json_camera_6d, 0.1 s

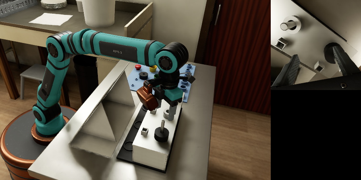R 109 79 841, -3 81 58, 51 52 -69, 68. Base. Camera 748, 3 -81 -58
{"arm": {"position": [0.109, 0.079, 0.841], "rotation": [0.860, -0.276, 0.429, 0.509, 0.516, -0.689], "gripper": 0.068}, "base": [0.000, 0.000, 0.000]}

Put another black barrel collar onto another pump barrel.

{"arm": {"position": [0.085, 0.041, 0.889], "rotation": [0.708, -0.395, 0.585, 0.705, 0.433, -0.561], "gripper": 0.068}, "base": [0.000, 0.000, 0.000]}
